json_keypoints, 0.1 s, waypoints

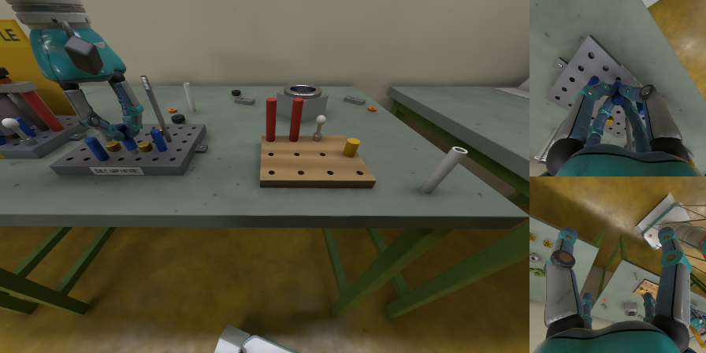R 313 -440 1195, 0 -1 -100, 0 100 -1, 126, tips 0 -73 123, 72 0 123, 0 72 123, -72 0 123. L 336 326 899, 0 -1 -100, -95 -30 0, 11, tips 0 12 123, 12 0 123, 0 -12 123, -12 0 123. Base. Camera 157 26 1032, 71 23 -66, 31 -95 0
{"right": {"points": [313.1, -438.6, 1315.3, 312.5, -513.0, 1196.1, 312.7, -366.9, 1194.5], "thumb": [0.0, -72.6, 123.2], "index": [72.4, 0.0, 123.3], "middle": [0.0, 72.4, 123.3], "ring": [-72.4, 0.0, 123.3]}, "left": {"points": [335.4, 326.7, 1018.7, 321.0, 321.4, 898.7, 350.6, 330.6, 898.7], "thumb": [0.0, 12.1, 122.7], "index": [12.1, 0.0, 122.8], "middle": [0.0, -12.3, 122.9], "ring": [-12.4, 0.0, 122.8]}, "base": [0.0, 0.0, 0.000]}

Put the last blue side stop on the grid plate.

{"right": {"points": [312.4, -440.6, 1315.9, 312.1, -513.6, 1195.8, 312.4, -367.5, 1195.9]}, "left": {"points": [335.3, 326.7, 1012.7, 326.3, 323.0, 892.7, 345.4, 329.0, 892.7], "thumb": [0.0, 1.7, 117.2], "index": [-3.8, 0.0, 113.6], "middle": [0.0, 3.7, 113.8], "ring": [3.5, 0.0, 113.7]}, "base": [0.8, 0.0, 0.000]}
